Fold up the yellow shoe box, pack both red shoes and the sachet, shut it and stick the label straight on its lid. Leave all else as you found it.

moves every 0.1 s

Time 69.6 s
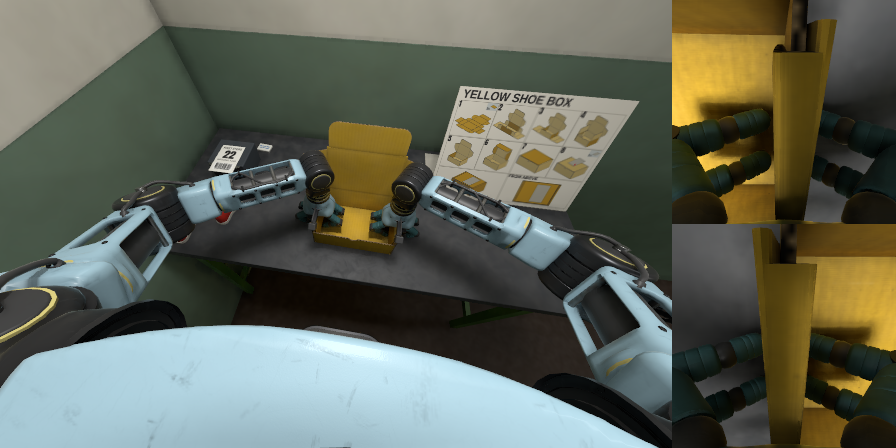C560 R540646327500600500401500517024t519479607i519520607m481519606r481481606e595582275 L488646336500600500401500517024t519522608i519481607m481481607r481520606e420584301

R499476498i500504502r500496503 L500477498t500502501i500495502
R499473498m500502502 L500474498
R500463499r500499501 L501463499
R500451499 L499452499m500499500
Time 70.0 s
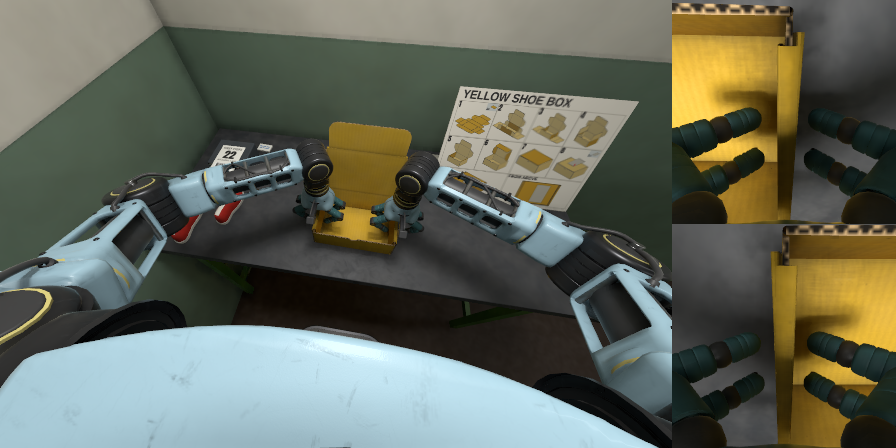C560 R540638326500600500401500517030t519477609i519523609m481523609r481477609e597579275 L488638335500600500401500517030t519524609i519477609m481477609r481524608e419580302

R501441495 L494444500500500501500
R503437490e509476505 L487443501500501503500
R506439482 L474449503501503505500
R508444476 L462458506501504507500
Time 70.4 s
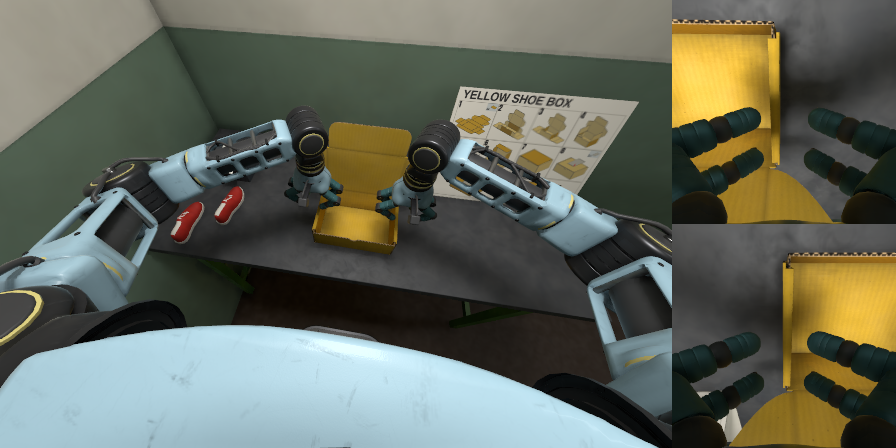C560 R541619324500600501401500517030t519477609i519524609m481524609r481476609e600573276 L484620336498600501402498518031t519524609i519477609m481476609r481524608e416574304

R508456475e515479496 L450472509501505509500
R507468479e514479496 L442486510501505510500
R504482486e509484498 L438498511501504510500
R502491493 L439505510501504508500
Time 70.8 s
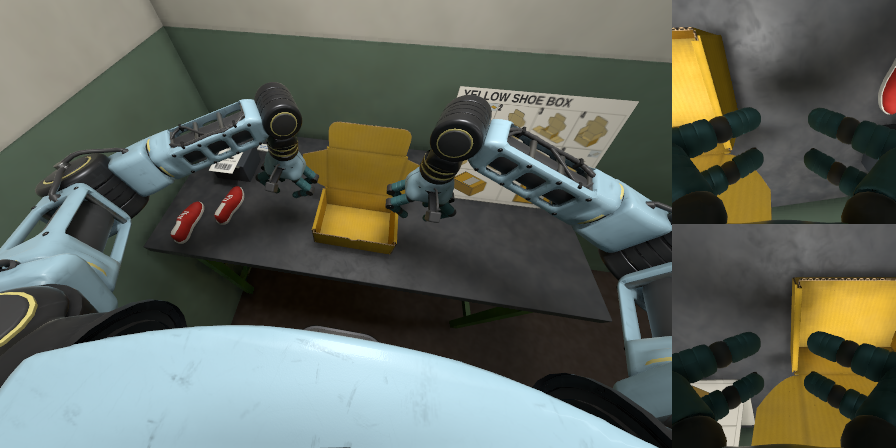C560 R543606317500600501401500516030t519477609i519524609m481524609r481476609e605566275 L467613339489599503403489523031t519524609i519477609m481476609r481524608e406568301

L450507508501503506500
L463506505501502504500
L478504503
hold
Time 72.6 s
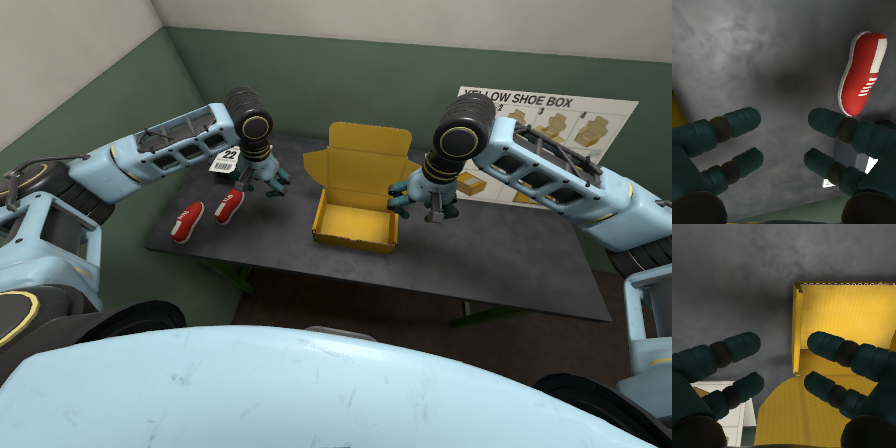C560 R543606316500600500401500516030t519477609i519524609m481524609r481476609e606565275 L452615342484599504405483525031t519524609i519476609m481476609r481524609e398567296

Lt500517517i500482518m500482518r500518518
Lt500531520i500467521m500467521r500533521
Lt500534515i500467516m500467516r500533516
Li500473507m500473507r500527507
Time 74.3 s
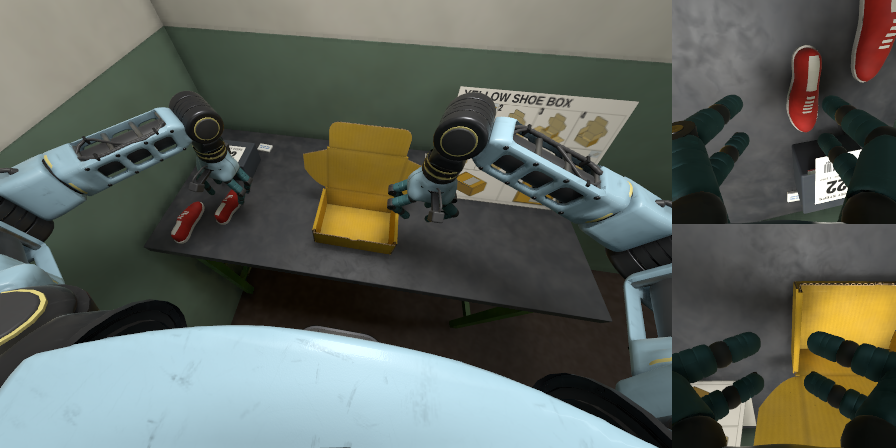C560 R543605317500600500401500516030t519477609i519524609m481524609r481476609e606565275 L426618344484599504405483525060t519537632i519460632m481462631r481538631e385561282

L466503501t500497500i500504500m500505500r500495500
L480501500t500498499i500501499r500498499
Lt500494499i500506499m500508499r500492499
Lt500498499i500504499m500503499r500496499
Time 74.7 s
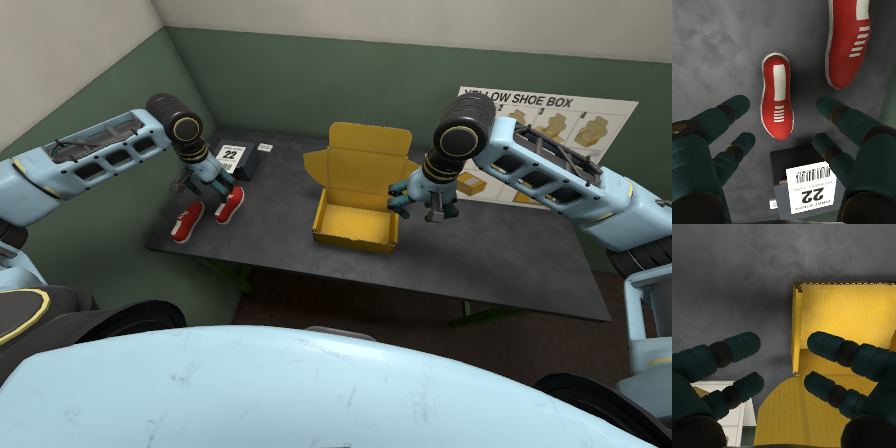C560 R543605317500600500401500516030t519477609i519524609m481524609r481476609e606565275 L417619344484599504405483525051t519533631i519465631m481467631r481533631e383559278

Lt500501500i500501500m500499500r500500501
Lm500497500r500503500
hold
L501504498r500501500
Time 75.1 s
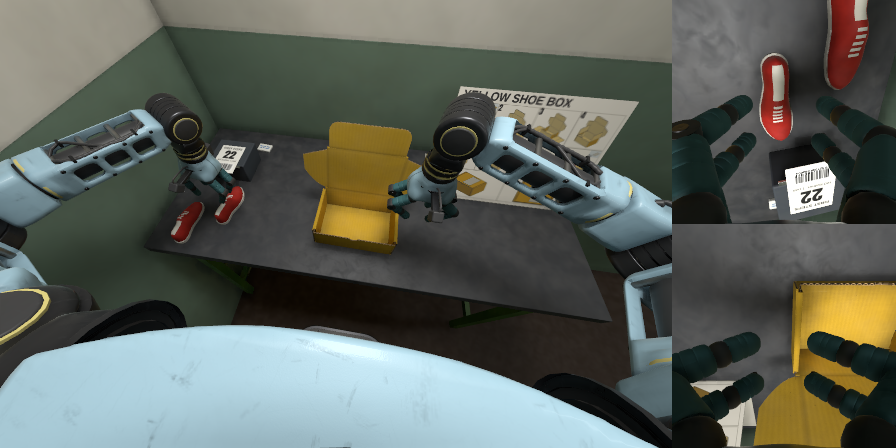C560 R543605317500600500401500516030t519477609i519524609m481524609r481476609e606565275 L417619344484599504405483525050t519533631i519467631m481467631r481533631e383559278

L502513497
L502525496
L501536496
L499541497500501501500
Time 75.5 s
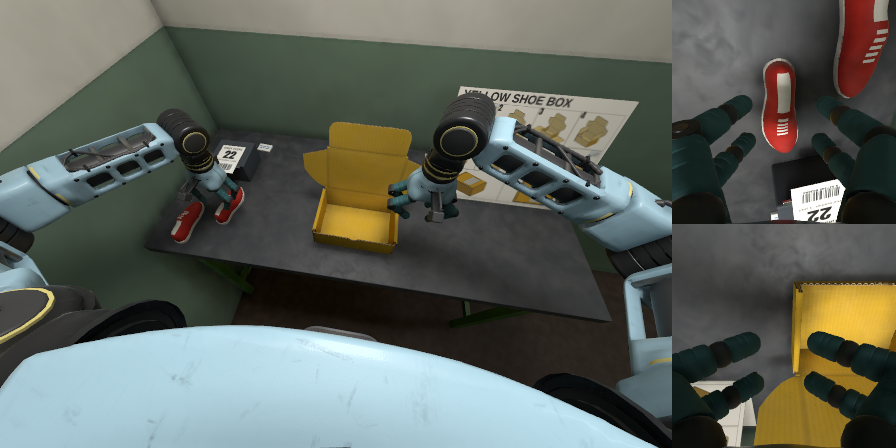C560 R543605317500600500401500516030t519477609i519524609m481524609r481476609e606565275 L417628343483599504405483525050t519534631i519467631m481466631r481533631e383561279

L497540499e504508504
L496532499
L497522500501500500500
L498513499t500495500i500505500m500505500r500495500
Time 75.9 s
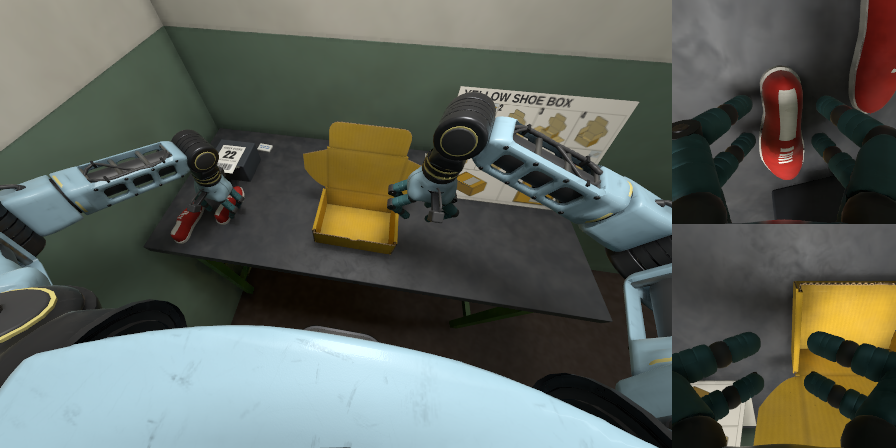C560 R543605317500600500401500516030t519477609i519524609m481524609r481476609e606565275 L416638343483598504405482526050t519534631i519467631m481466631r481533631e384563279

L499507499
Lt500495500i500505500r500495500
Lt500495500i500505500m500505500r500495500
Lt500495500i500505500m500505500r500495500
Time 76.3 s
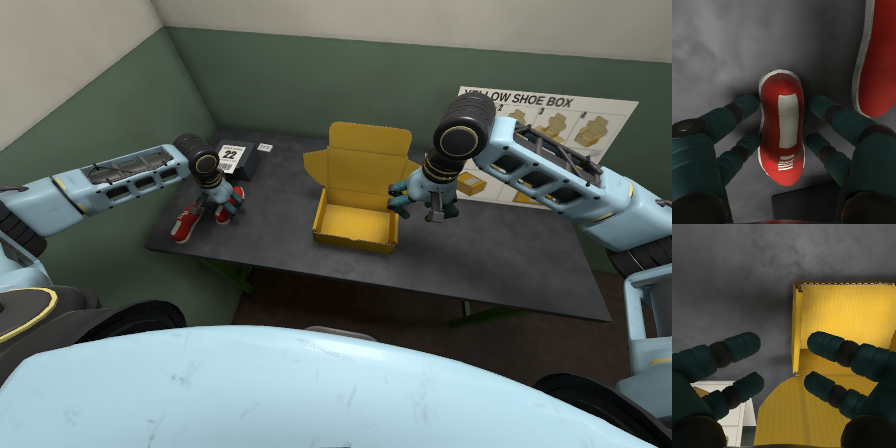C560 R543605317500600500401500516030t519477609i519524609m481524609r481476609e606565275 L416640343483598504405482526038t519527631i519472631m481472631r481528631e384564280

Lt500495500i500505500m500505500r500495500
Lt500495500i500505500m500505500r500495500
Lt500495500i500505500m500499500r500495500
Lt500495500i500505500m500499500r500499500
Lt500499500i500502500m500502500r500498500
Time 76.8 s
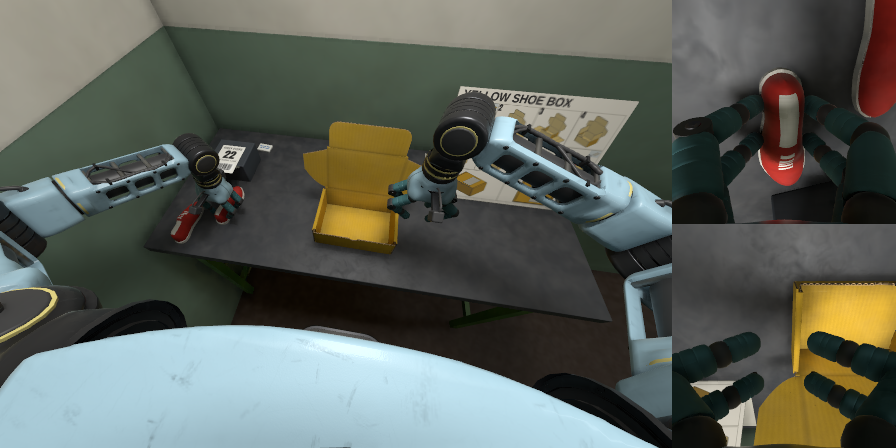C560 R543605317500600500401500516030t519477609i519524609m481524609r481476609e606565275 L416640343483598505405482526028t519521631i519476632m481474631r481524632e384564280

L501499499t500492497i500514495m500515496r500486495
Lt500485493i500526489m500527490r500474489
Lt500479491i500533484m500533485r500467484
Lt500481492m500532486r500468485
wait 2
L501495499
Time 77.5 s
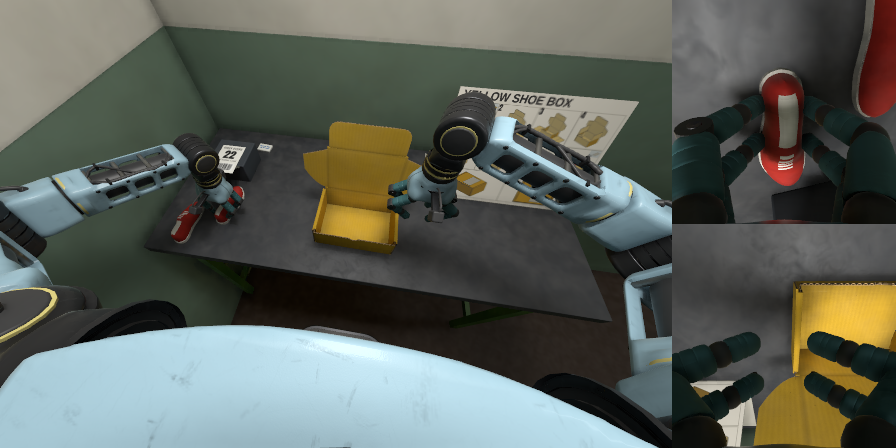C560 R543605317500600500401500516030t519477609i519524609m481524609r481476609e606565275 L416640343483598505405482526024t519519630i519478631m481476631r481522631e384564280

L502490499
L504480498
L505471497
L506467497
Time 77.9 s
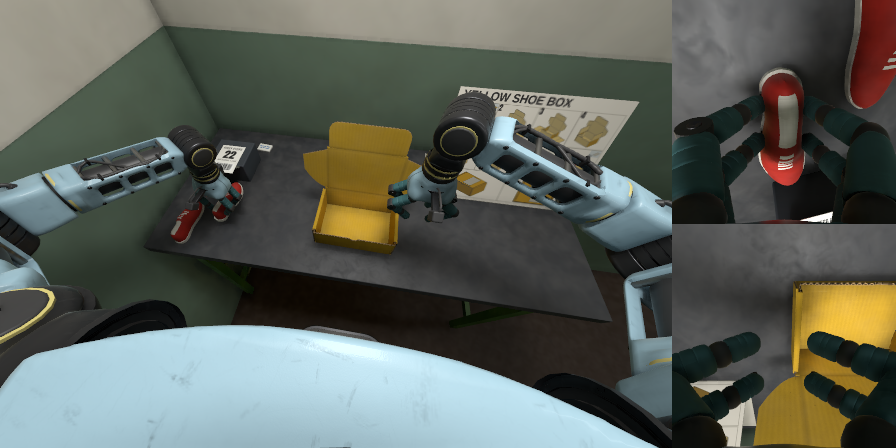C560 R543605317500600500401500516030t519477609i519524609m481524609r481476609e606565275 L417633343483598505405482526024t519519630i519478631m481476631r481522631e384562279

L507465497500501500500
L511456497499504500500
L517446496499509499500
L528444492499515499500
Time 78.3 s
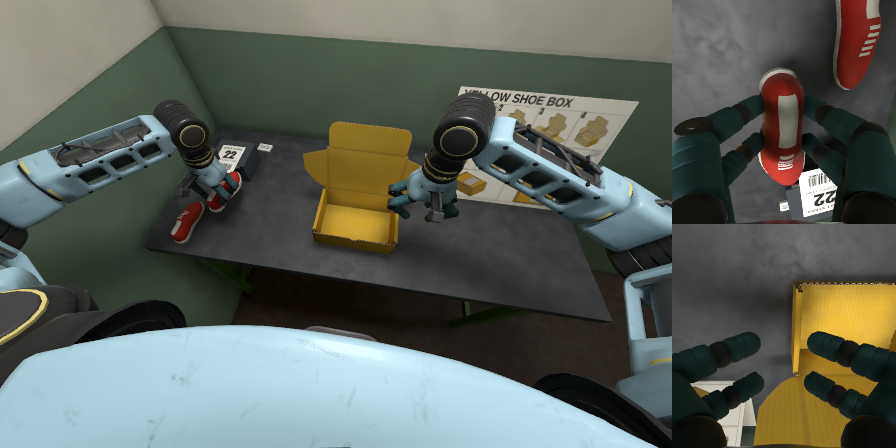C560 R543605317500600500401500516030t519477609i519524609m481524609r481476609e606565275 L421619342484599505407483531024t519519630i519478631m481476631r481522631e383559279

L541451487499521499500
L555468481499525499500
L566483476499527499500
L573495471499527499500
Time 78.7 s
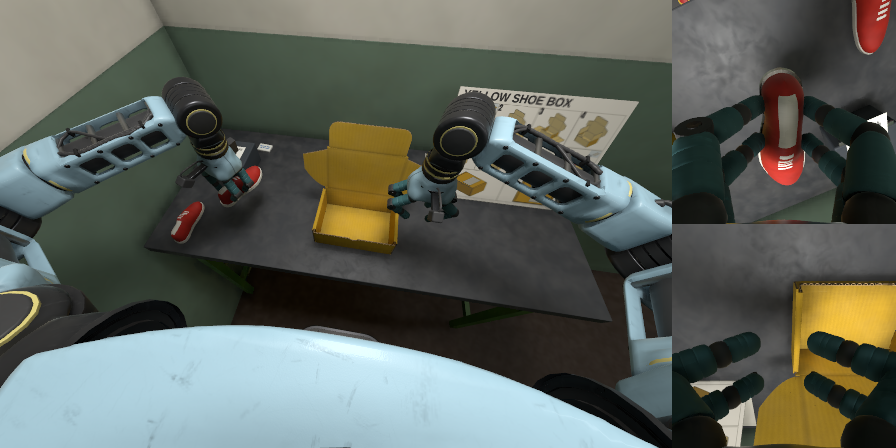C560 R543605317500600500401500516030t519477609i519524609m481524609r481476609e606565275 L438609337487599509418484555024t519519630i519478631m481476631r481522631e385559283

L577500469499528499500e528515532
L578502468499528499500e534515535
L578503468500528499500e541515537
L578503468500528499500
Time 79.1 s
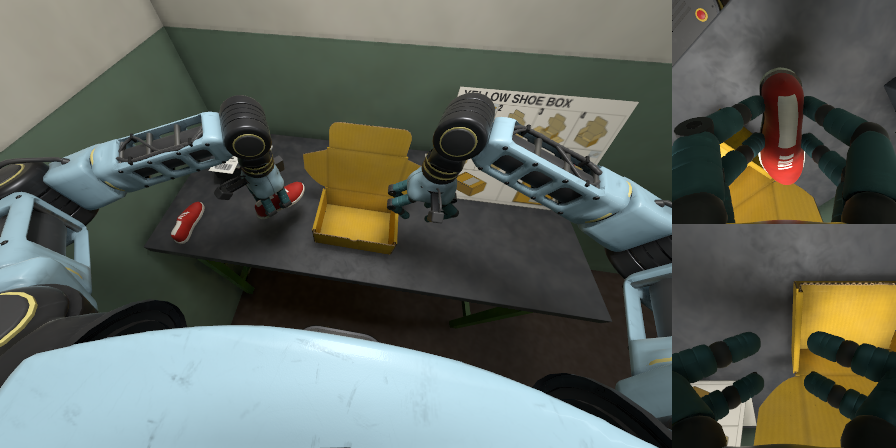C560 R543606317500600500401500516030t519477609i519524609m481524609r481476609e606565275 L463610327490599512439485578024t519519630i519478631m481476631r481522631e395564294

L578503468501528499500
L578502469501528499500e558504536
L576503473501527500500e562499533
L569505486501525500500
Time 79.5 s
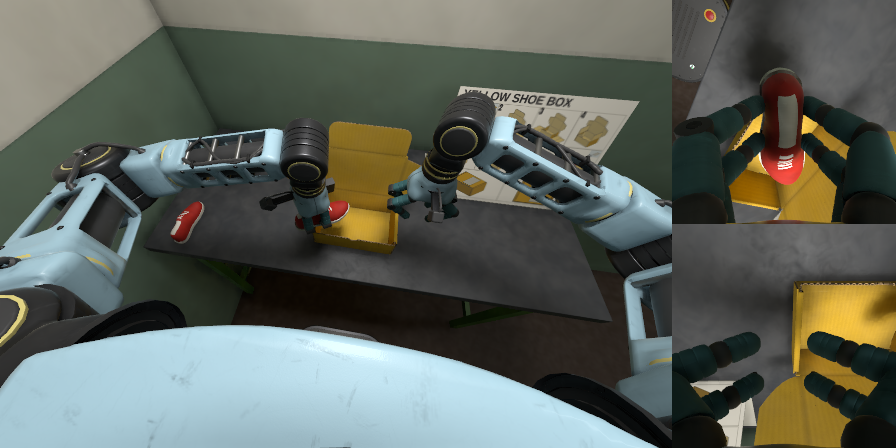C560 R543605317500600500401500516030t519477609i519524609m481524609r481476609e606565275 L485610319494599515463484591024t519519630i519478631m481477631r481522631e413567306

L561508504501523500500
L548510527501517500500
L537512544501511499500
L525510546501506499500
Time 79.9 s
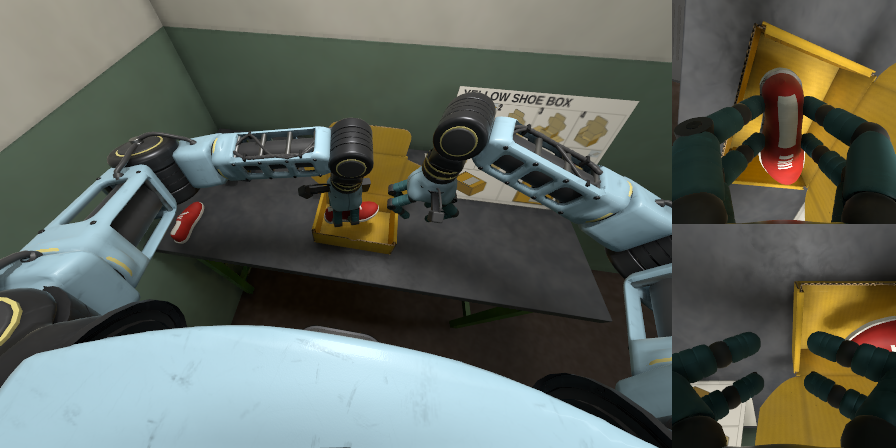C560 R543605317500600500401500516030t519477609i519524609m481524609r481476609e605565275 L504614327496599516484483597024t519519630i519478631m481477631r481521631e429567311

L516508538
L508504524
hold
hold
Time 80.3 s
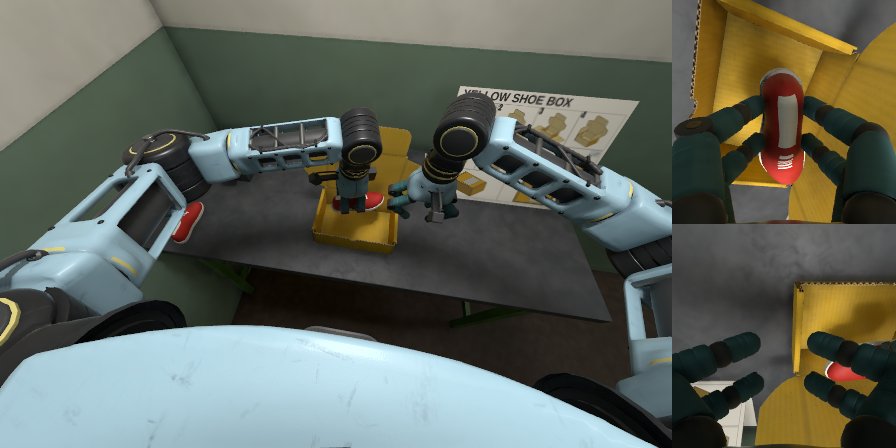C560 R543605316500600500401500516030t519477609i519524609m481524609r481476609e605565274 L507616334497599517485483597024t519519630i519479631m481477631r481521631e434566312

hold
hold
hold
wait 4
L498506500
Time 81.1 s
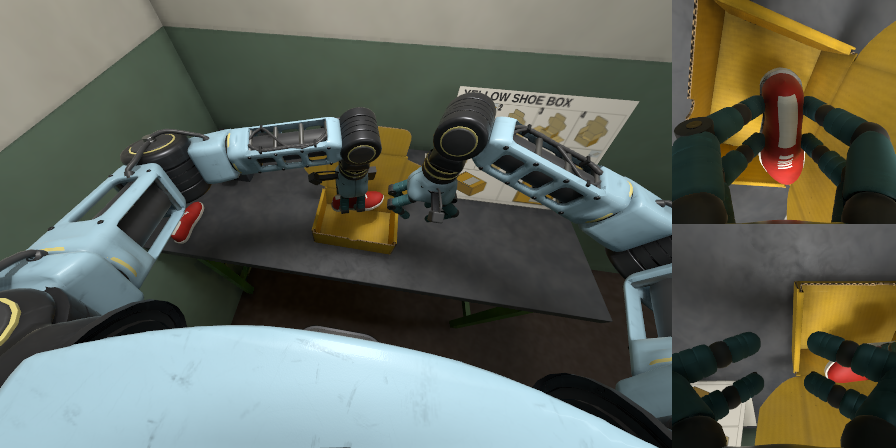C560 R543605316500600500401500516030t519477609i519524609m481524609r481476609e605565274 L507616335497598517485483597024t519519630i519479631m481477631r481521631e433566312

L497515501
L495528502
L495538503
L494542503
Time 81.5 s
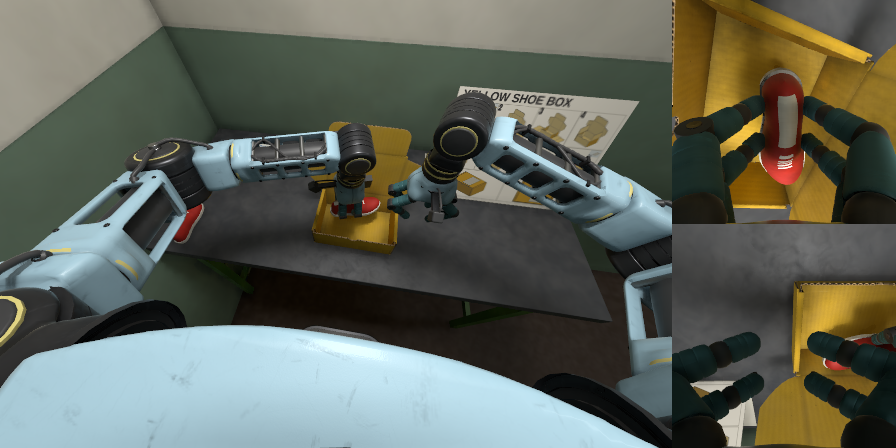C560 R543605316500600500401500516030t519477609i519524609m481524609r481476609e605565275 L506624336497599517485483597024t519519630i519479631m481477631r481521631e433569311

L493541503
L494534502
L495527502
L497518501
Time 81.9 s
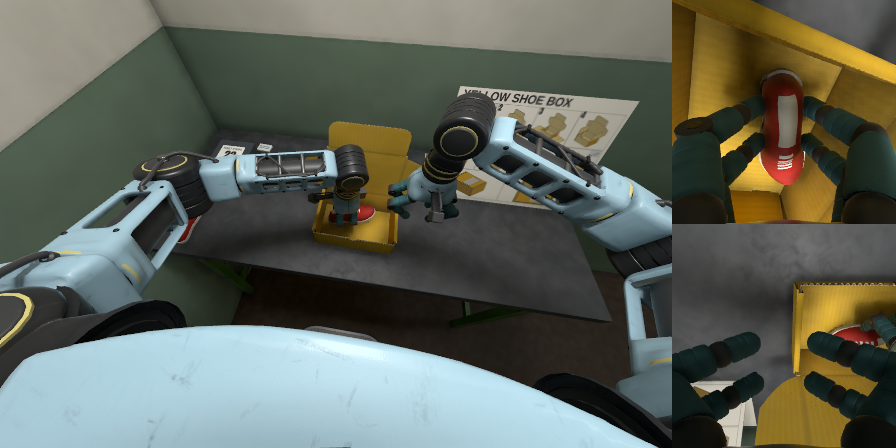C560 R543605316500600500401500516030t519477609i519524609m481524609r481476609e605565274 L504636337497599517485483597024t519519630i519479631m481477631r481521630e432574309

L497512500t500487496i500525490m500524491r500476491
Lt500495499i500509498m500508498r500492498
Lt500501500i500499500m500499500r500501500
Lt500503500i500497500m500497500r500503500
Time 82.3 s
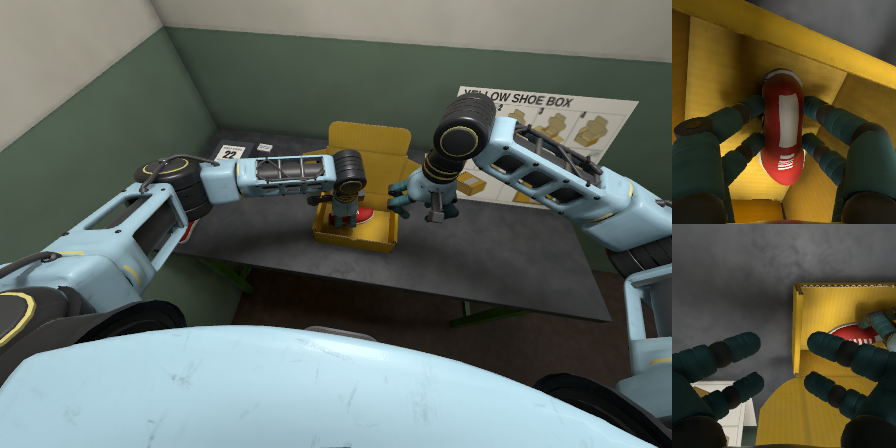C560 R543605317500600500401500516030t519477609i519524609m481524609r481476609e605565275 L504639337497598517485483597027t519521630i519477631m481475631r481524631e432575309

Lt500504500i500496500m500496500r500503500
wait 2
Lt500502500i500498500m500501500r500501500
L500499499t500502500m500501500r500501500
L500498499t500502500r500502500
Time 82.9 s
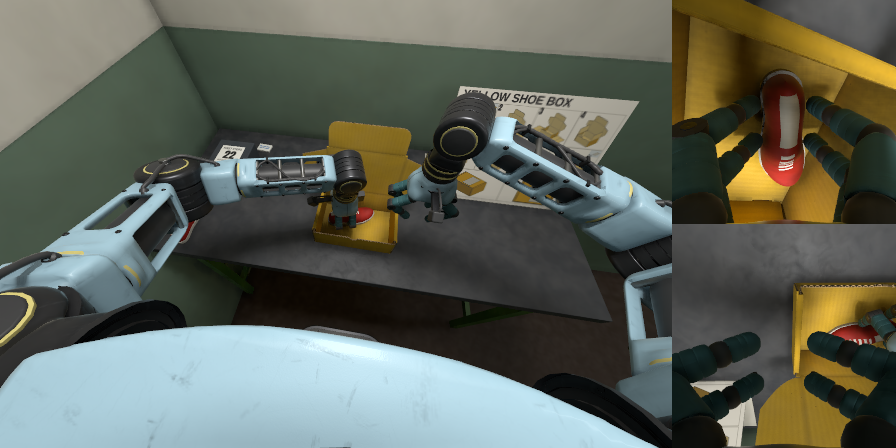C560 R543605316500600500401500516030t519477609i519524609m481524609r481476609e605565275 L504639337497598517485483597036t519526630i519473631m481473631r481526631e432575308

L500497499i500499500
L500492498t500501500m500499500
L500486497
L500474495t500501501
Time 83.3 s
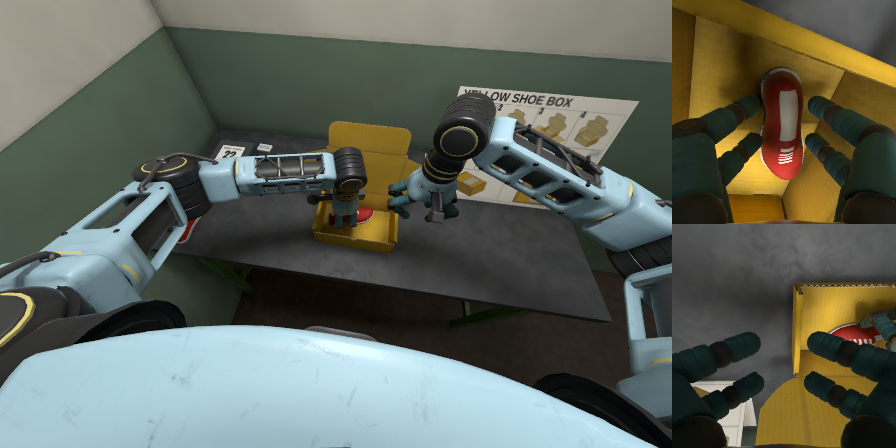C560 R543605316500600500401500516030t519477609i519524609m481524609r481476609e605565275 L504636337497598517485482597037t519527630i519473631m481473631r481527631e432575309

L500464493
L500462493500499500500
L499465495500498499500t500506500i500494500m500494500r500506500
L494466497500492499500
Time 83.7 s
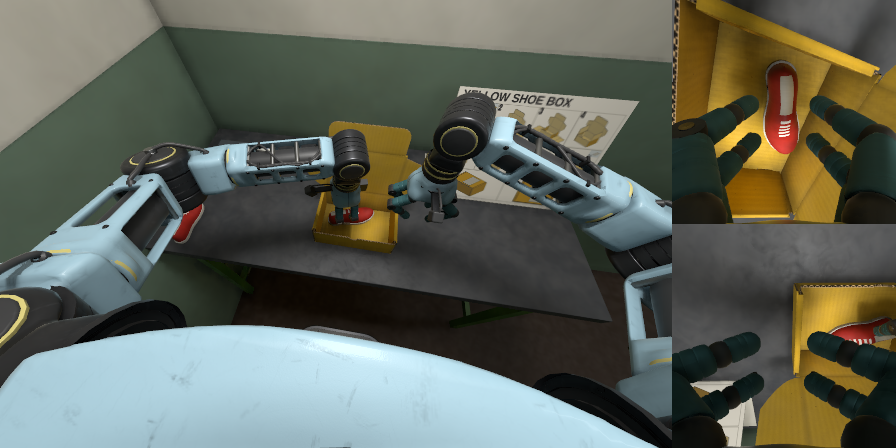C560 R543605316500600500401500516030t519477609i519524609m481524609r481476609e605565275 L504624335498598518484482597043t519530631i519471631m481470631r481530631e430571310

L488465499500484498500e490487502
L480469501499473496500i500497500e485489500
L474475502499463495500
L469480503500457494500
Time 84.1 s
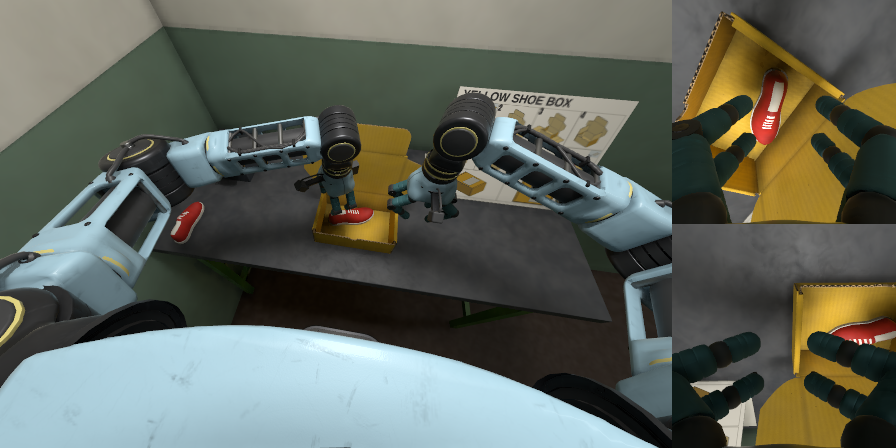C560 R543606316500600500401500516030t519477609i519524609m481524609r481476609e605565275 L498615335497599516454484587050t519533631i519467631m481467631r481533631e426568310

L467484502500454494500
L465488501500453494500
L465491500500453494500
L464495499500453494500
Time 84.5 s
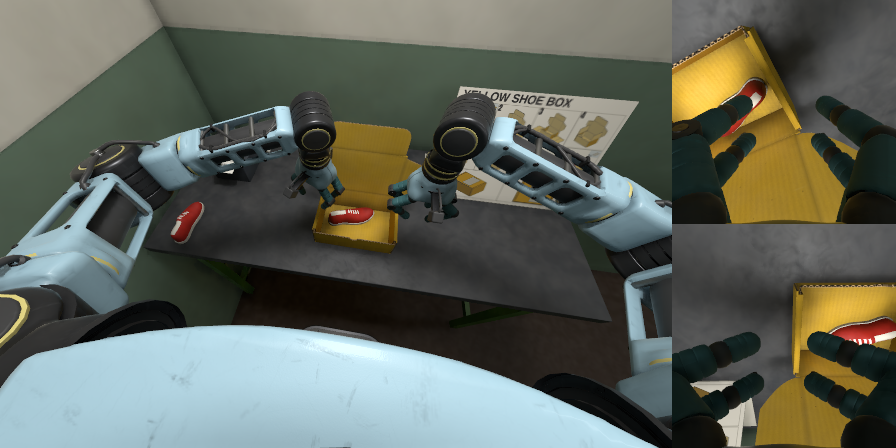C560 R543606316500600500401500516030t519477609i519524609m481524609r481476609e605565274 L487611336496599515415489552050t519533631i519467631m481467631r481533631e417568307

L464498498500453495500
L463501497500453495500
L463503497500453495500
L463503497501453495500
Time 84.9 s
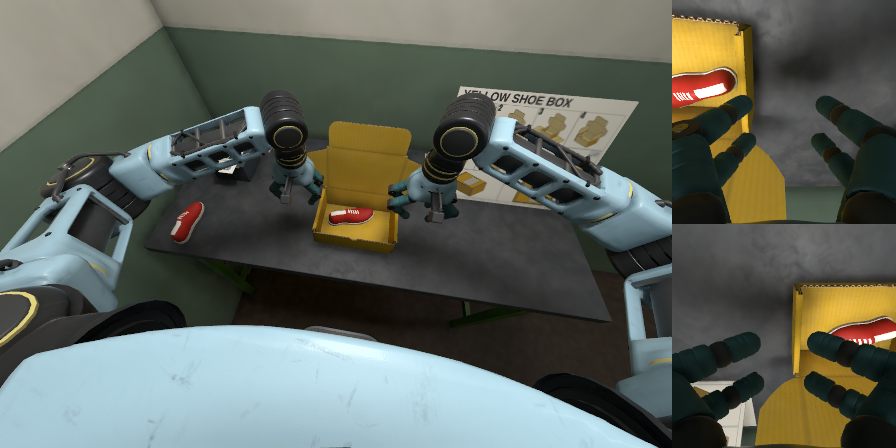C560 R543606316500600500401500516030t519477609i519524609m481524609r481476609e606565274 L475611335495599512400495502050t519533631i519467631m481467631r481533631e408570302

L463503496501452496500e473499482
L463503496501452496500
L463503496501452496500
L463503496501453496500
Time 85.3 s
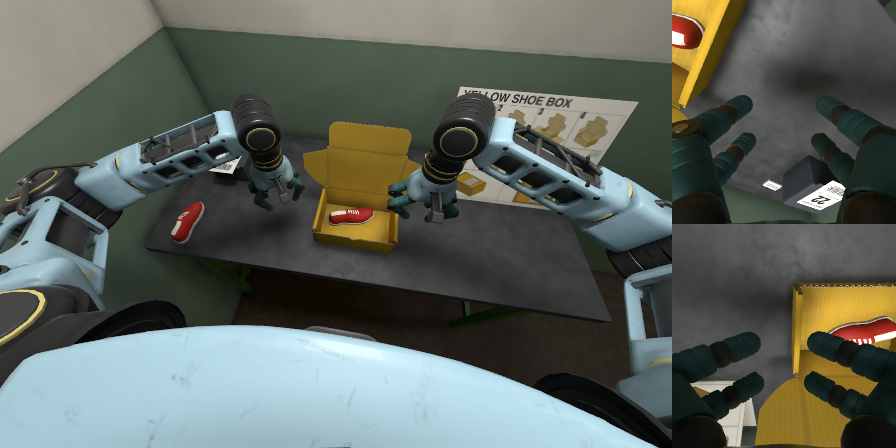C560 R543606317500600500401500516030t519477609i519524609m481524609r481476609e606565275 L464612334494599511410500456050t519533631i519467631m481467631r481533631e399569296

L464503496501453496500
L464503496501453497500
L464503496501453497500
L463503497502453497500
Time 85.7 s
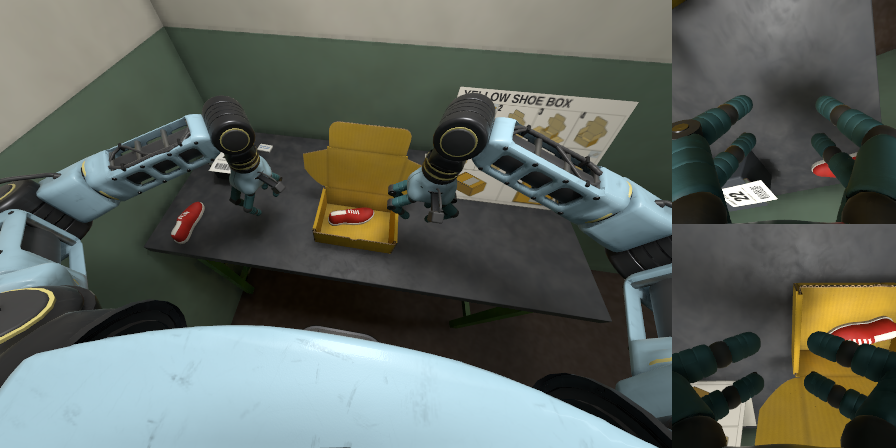C560 R543606317500600500401500516030t519477609i519524609m481524609r481476609e606565275 L451614333493599508451504413050t519533631i519467631m481467631r481533631e392568288

L463502497502453497500
L464503496502453498500
L464503496502452498500
L464502496502452498500
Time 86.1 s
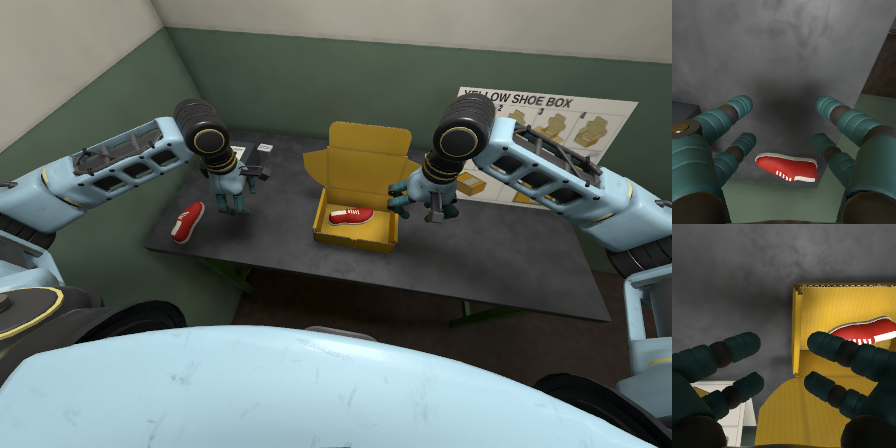C560 R543606317500600500401500516030t519477609i519524609m481524609r481476609e606565275 L439615333492599507503507400050t519533631i519467631m481467631r481533631e385565281

L463502496502453498500
L464502496502453498500
L463503496503453499500
L464503496503453499500
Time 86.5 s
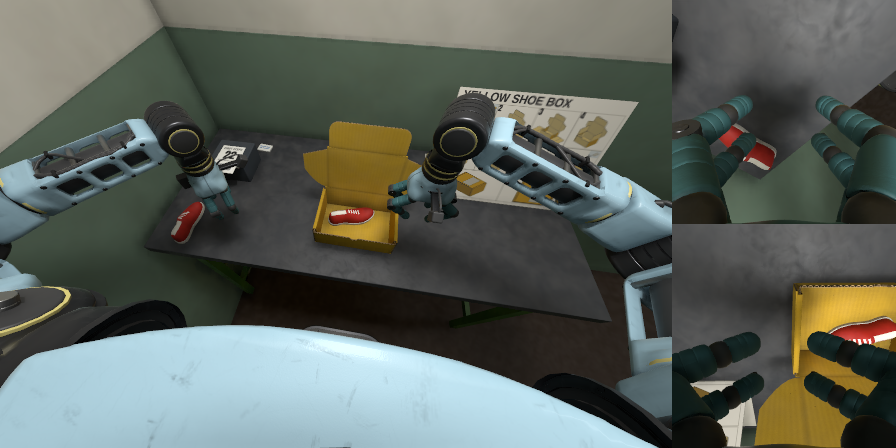C560 R543606317500600500401500516030t519477609i519524609m481524609r481476609e606565275 L428616332492600505548508413050t519533631i519467631m481467631r481533631e380560274

L464503496503453500500
L464502496503453500500
L463502496503453500500
L460502496503456500500
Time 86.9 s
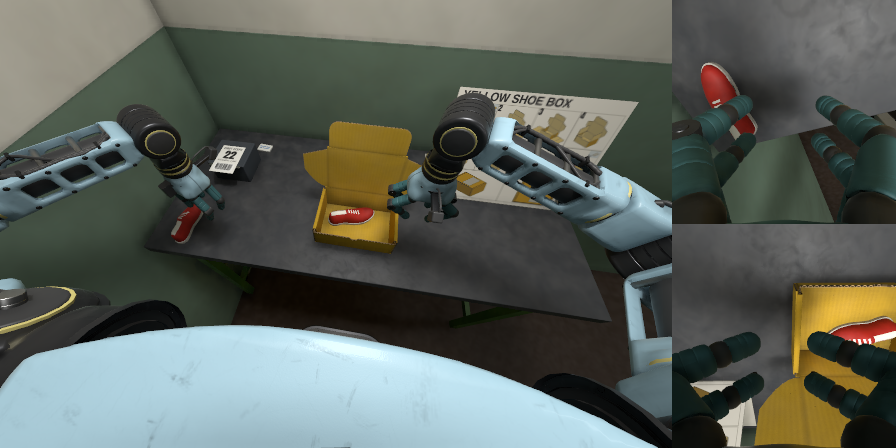C560 R543606317500600500401500516030t519477609i519524609m481524609r481476609e606565275 L415617331490599503589510455050t519533631i519467631m481467631r481533631e377554267

L456503495502461500500
L449504495502471500500
L445504494501481500500
L450503495501490500500
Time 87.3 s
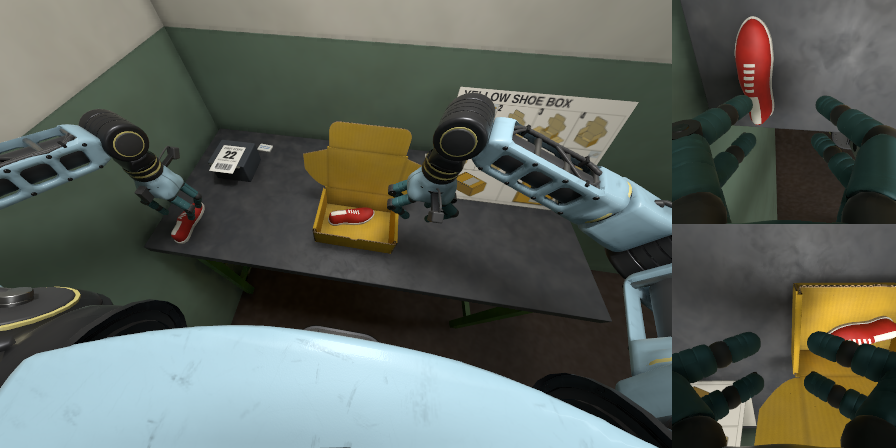C560 R543606317500600500401500516030t519477609i519524609m481524609r481476609e606565275 L398619329490599501598510486050t519533631i519467631m481467631r481533631e375547261

L460502496e498489488
L476501497e499496493
hold
hold
